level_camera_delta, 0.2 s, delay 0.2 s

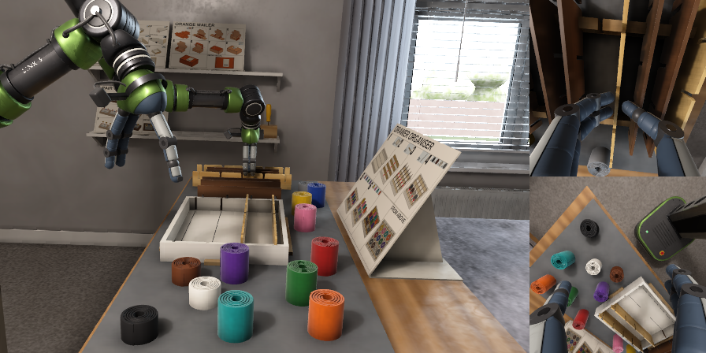R -193 172 739, 0 100 0, -82 0 57, 126, tips 0 -75 146, 12 74 147, -12 74 147. L -37 340 1452, 0 100 -4, 0 4 100, 11, tips 0 14 145, 12 -13 147, -12 -14 147. Base. Camera 415, 1 24 97, 100 -4 0

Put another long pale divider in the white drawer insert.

R500500500i500500500m500500500 L500509500500500500499t500500500i500500500m500500500 B500500500
